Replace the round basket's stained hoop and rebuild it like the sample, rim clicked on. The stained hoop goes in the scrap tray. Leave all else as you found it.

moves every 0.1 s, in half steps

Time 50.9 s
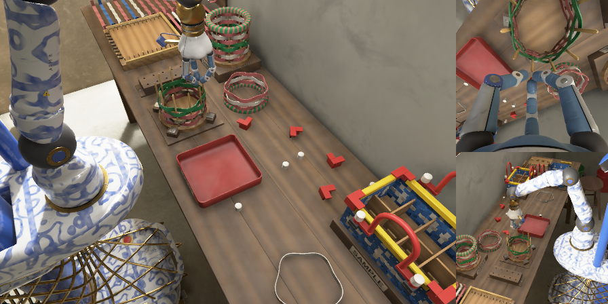C551 R471647435500600499560501580006t500485645i508505645m492505645e416554383

Rt500501501i504503502m496503502
hold
hold
hold
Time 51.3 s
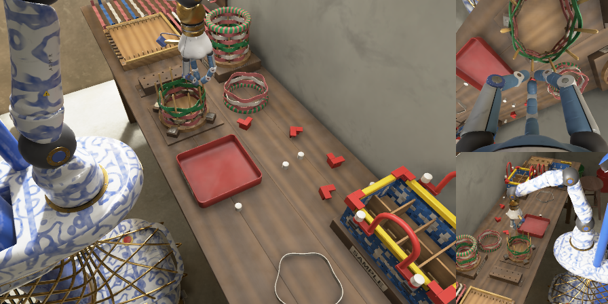C551 R471647435500600499560501580012t500486646i512507646m488507646e416554383

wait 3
Rt500501500i499499500m501499500
Rt500505500i496497500m504497500
hold
Rt500505500i496497500m505497500
Rt500505500i495498500m505497500
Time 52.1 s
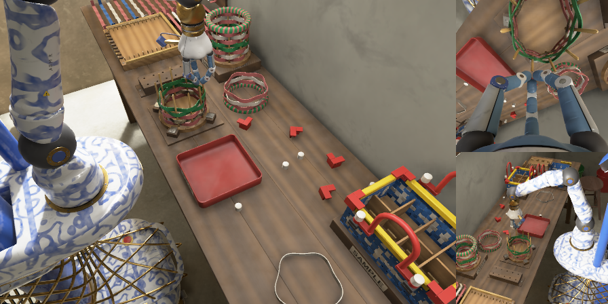C551 R471647435500600499560501580003t500491646i509505647m491505647e416554383

Rt500505500i495498500m505498500
Rt500501500i497499499m503499499
Rt500505498i494496497m506496497
Ri493496496m507496496
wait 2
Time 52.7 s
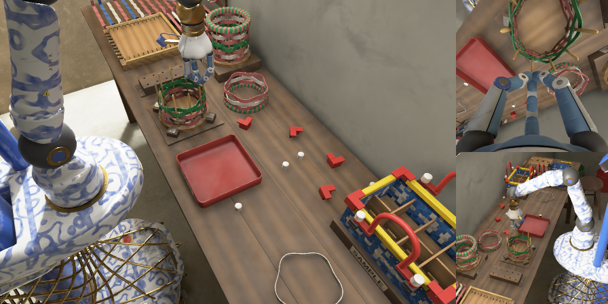C551 R471647435500600499560501580000t500493647i507504647m494504647e416554383

R501510499
R501520499
R500520500
R500512500
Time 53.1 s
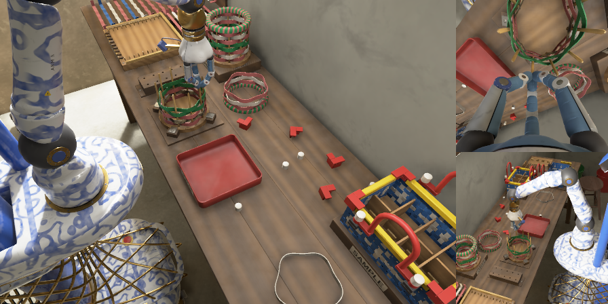C551 R471650435500600499560501580000t500493647i507504647m494504647e417554384

R500508503
R498506504
R498508504t500506497i492496496m509494495
R500512500
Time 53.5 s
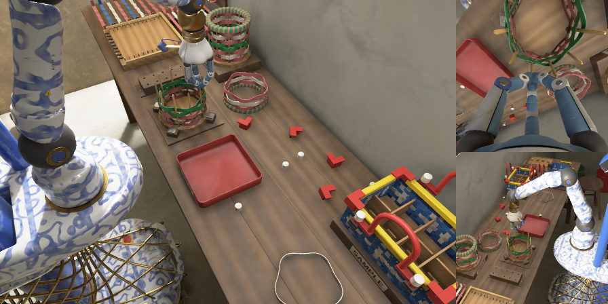C551 R471652436500600499560500580000t500495646i504503646m496503646e418555385

R500514500i494495496m507496496
R500518500m506497497
hold
Ri494496497m507496496
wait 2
R500508500
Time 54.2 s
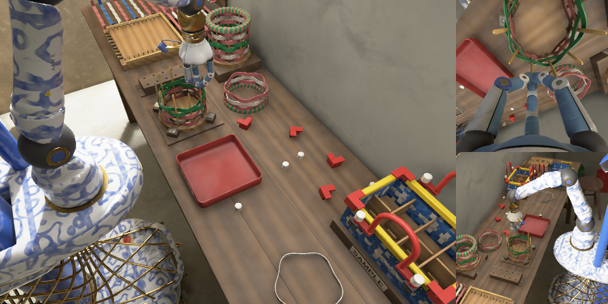C551 R471652436500600500560500580000t500495646i504503646m496502646e418555385

R500498500
R499488499
R496478496
R478476488t500506497i492496495
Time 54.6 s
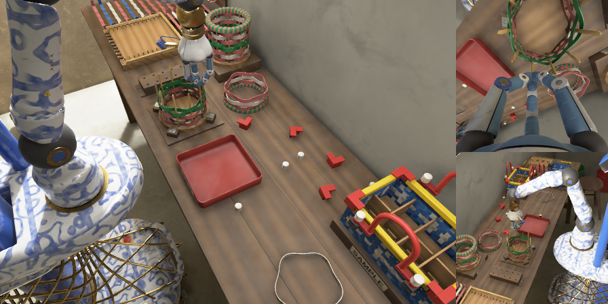C551 R470649435500600499560501580000t500494647i506503647m495503647e417554384

R457482477t500507496i491495494m509494494
R438490467t500509495i489494493m511493493
R431498462i488493493m512492492
R439500469t500511494i487493492m514492491
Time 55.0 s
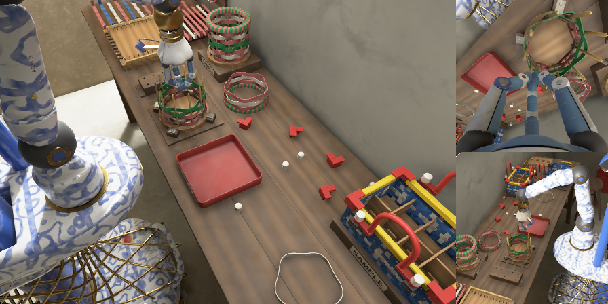C551 R457647428500600500560500580000t500493647i506503647m494504647e407550375

R454500476500500503500i486492491m515491490
R478500488t500509495i488494493m512493492
R494500497t500504498i495497497m506496497
Ri495498497m505497497
